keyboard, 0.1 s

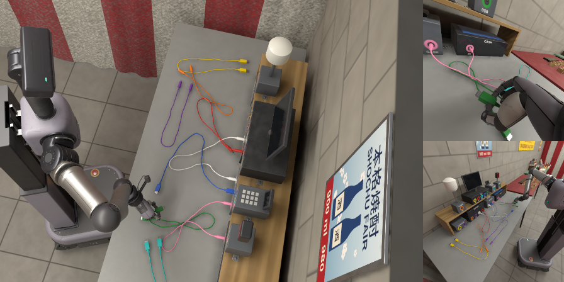R -93 1758 493, 44 87 20, 42 0 -91, 6, tips 16 25 91, 15 50 93, 5 38 52, -8 37 47. Base. Camera 1816, 6 91 42, 100 -7 0

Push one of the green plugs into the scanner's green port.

> d9 r11 s7 e8 x6
